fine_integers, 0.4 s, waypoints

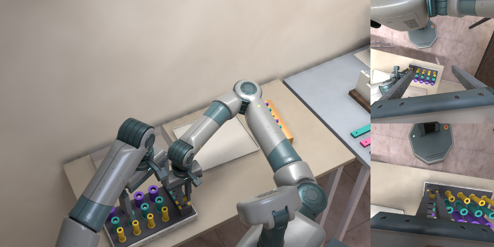R 458 -98 132, 0 0 -100, 37 93 0, 19. L 369 133 488, 0 0 -100, 0 100 0, 128. Base. Camera -198 573 1550, 46 -49 -74, -76 -65 -4
45761,-9825,13161,5959,30843,-6,1872,36941,13327,48818,-23,31406,-28,12800,0,0,0

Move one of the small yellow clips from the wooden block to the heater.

45719,-9837,10876,5967,30857,-3,0,36925,13340,48821,-22,31404,-16,12800,-11,0,-2
